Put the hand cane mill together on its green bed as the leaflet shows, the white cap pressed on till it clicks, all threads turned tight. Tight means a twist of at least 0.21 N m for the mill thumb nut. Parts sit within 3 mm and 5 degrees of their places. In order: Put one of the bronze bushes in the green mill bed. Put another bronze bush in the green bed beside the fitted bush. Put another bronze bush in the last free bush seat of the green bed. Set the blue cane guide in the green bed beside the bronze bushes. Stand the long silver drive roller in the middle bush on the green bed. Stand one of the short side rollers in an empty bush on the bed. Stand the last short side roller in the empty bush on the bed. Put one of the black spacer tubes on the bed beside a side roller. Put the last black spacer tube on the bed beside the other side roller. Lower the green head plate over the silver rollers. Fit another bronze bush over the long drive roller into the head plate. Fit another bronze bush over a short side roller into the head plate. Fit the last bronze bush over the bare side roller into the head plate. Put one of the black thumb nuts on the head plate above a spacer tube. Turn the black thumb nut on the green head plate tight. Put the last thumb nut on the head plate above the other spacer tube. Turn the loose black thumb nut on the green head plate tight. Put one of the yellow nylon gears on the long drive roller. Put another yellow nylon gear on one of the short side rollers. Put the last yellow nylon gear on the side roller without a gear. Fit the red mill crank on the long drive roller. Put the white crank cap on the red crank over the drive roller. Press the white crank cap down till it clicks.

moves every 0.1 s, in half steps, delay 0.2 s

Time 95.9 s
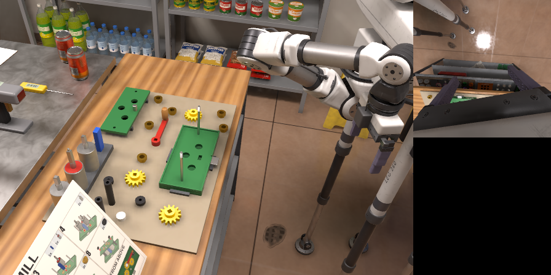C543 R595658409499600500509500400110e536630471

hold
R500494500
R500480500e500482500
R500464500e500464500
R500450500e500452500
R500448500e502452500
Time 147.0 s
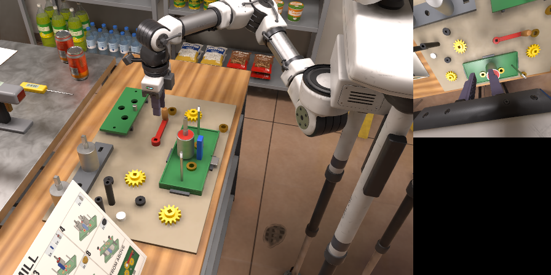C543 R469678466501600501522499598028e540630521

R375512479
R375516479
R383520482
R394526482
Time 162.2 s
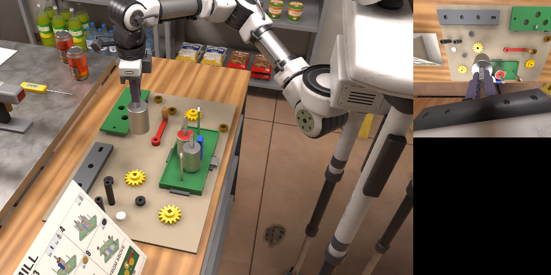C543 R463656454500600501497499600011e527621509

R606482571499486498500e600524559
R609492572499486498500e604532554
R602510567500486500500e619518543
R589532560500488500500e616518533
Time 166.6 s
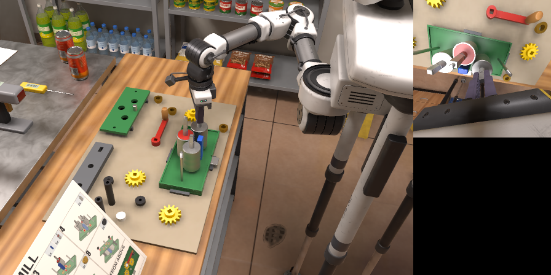C543 R501698480500600501480499598011e574642534

hold
hold
R500486500
R500468500
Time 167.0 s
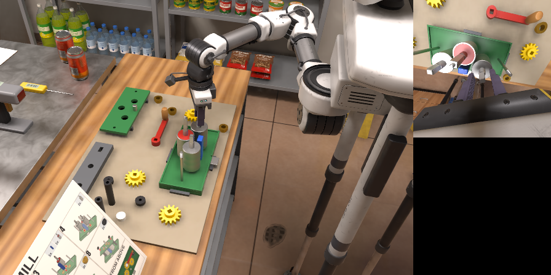C543 R501698480500600501480499598034e574642534

R496444497
R491428491
R466432468500498500500
R434446442500496500500
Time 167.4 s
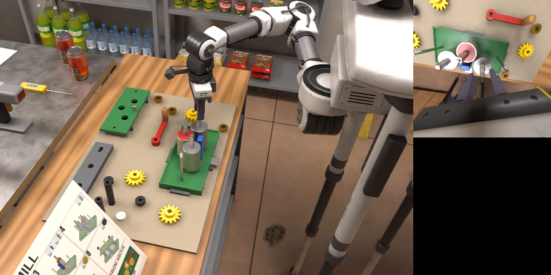C543 R500690480500600501480499598034e574640533

R411468422500496500500
R402486413500496500500
R400502410500496500500
R400510410500496500500
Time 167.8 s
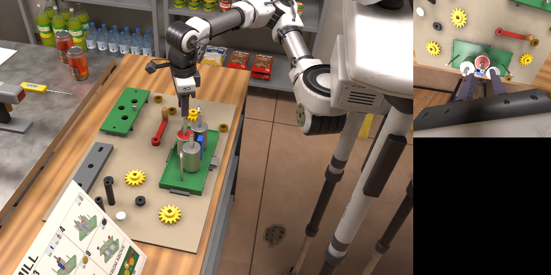C543 R487680468500600501478499597034e558631528

R401518412500494500500
R401524412
R401530412499496503500
R402536413499496503500
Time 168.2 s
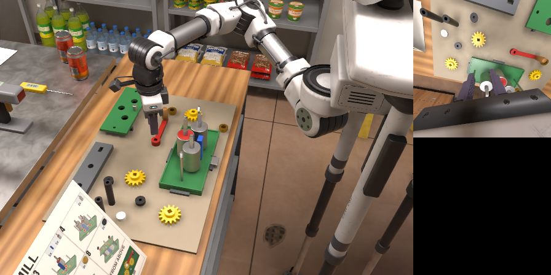C543 R467682450501600501474499597034e532629516

R406546418499494503500
R412554426
R431560441
R453560461501498502500
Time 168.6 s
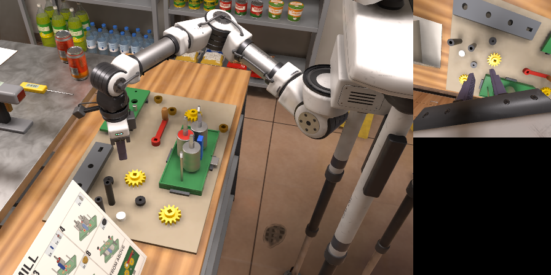C543 R448690432501600500471500596034e512632500

R475554481
R490540494
R497522499
hold
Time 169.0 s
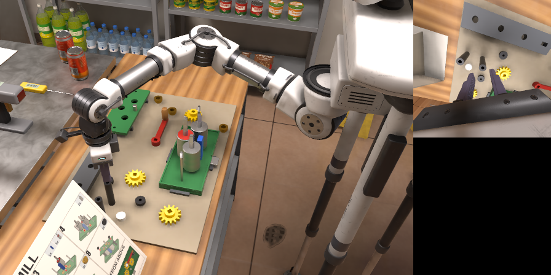C543 R439701425501600501470499595034e502639490

hold
hold
R499518503
R499538503
R499552503
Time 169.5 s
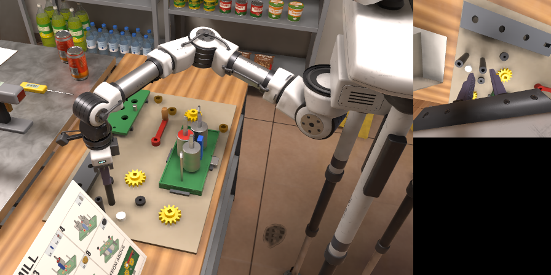C543 R439703425500600501470499595034e502640490

R498550501
R500540500
R500526500
R500512500
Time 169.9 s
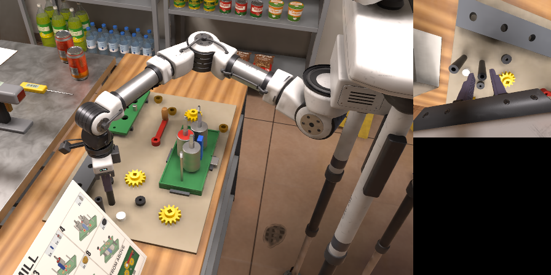C543 R439711425500600501470499595034e501645490

hold
hold
hold
R498500501500500500466
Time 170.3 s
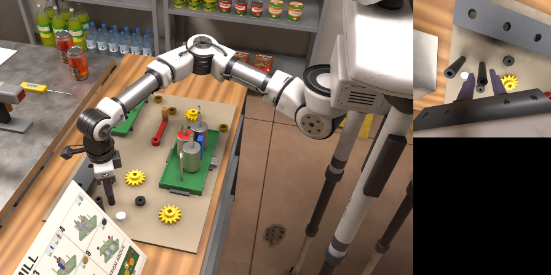C543 R439715425500600501470499595034e501646491

hold
R500500500
hold
hold
hold
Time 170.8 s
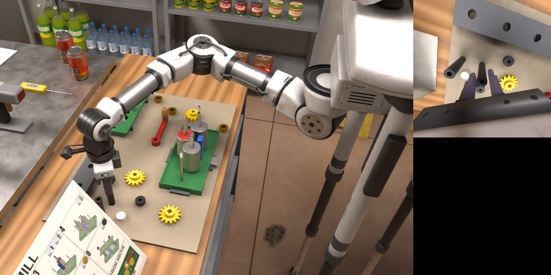C543 R439715425500600501470499595020e501646491

R500492500
R500476500
R506460504
R520450508500498500500
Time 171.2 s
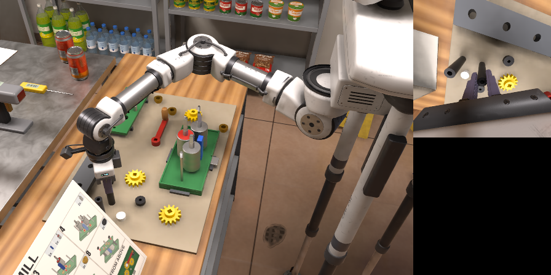C543 R439714425500600501470499595019e501646491

R541442515499496498500e528472533
R564432523499494498500e540470547
R580426529500492500500e552460554
R588426531500490500500
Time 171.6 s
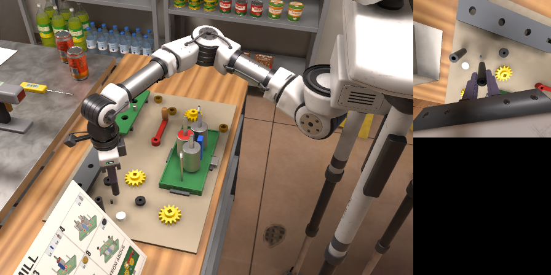C543 R445703427500600500468500595019e504641494

R591428532500490500500
R593428533501490497500
R596432534501492497500
R596436534499492498500
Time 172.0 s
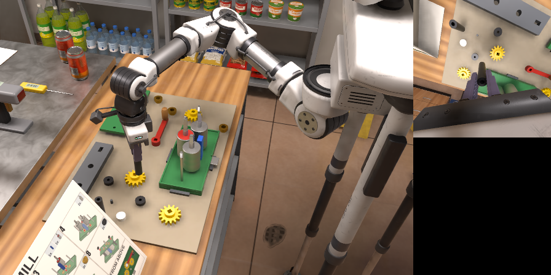C543 R462689434499600500462499593019e516633505

R589444533500492500500
R580454529501492497500
R564472523501492497500
R546494515
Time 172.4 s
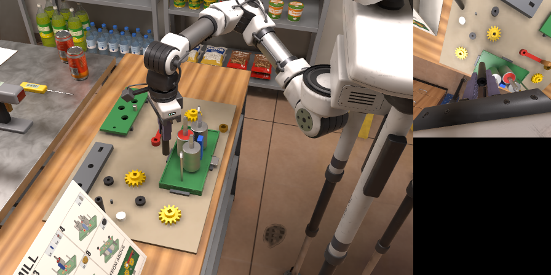C543 R481676441499600501457499590019e531626514

R527512509
R511520503
R503518501
R500510500
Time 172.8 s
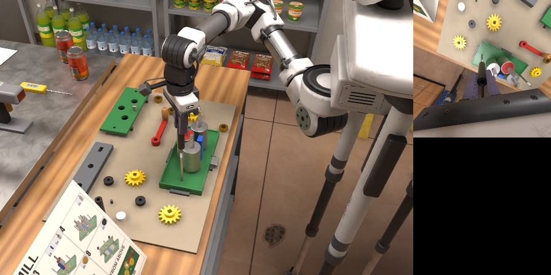C543 R489676444500600501454499589019e538626519

hold
hold
hold
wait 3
R500502500
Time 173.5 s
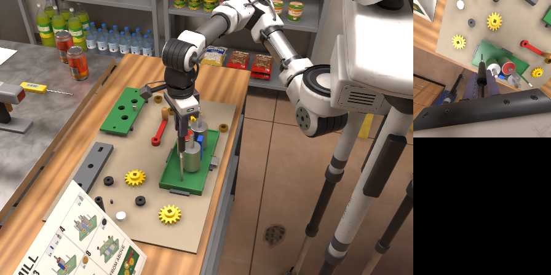C543 R489677444500600501454499589019e538627519

R497504499
R497508499
R497510499
R500512500
R500512500
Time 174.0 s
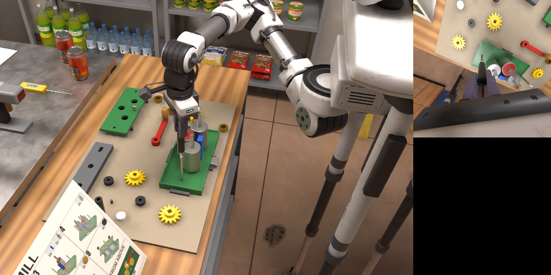C543 R489679444500600501454499589019e538627519

R501512502
R499512503497498499500
R499512503
R497512504496500497500
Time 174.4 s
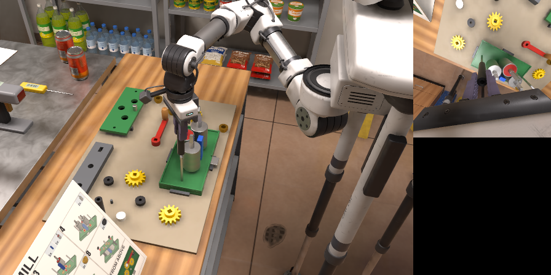C543 R489681444500600501454499589019e538628519

R497512504
R497512504
R499512503
R499512503501500502500
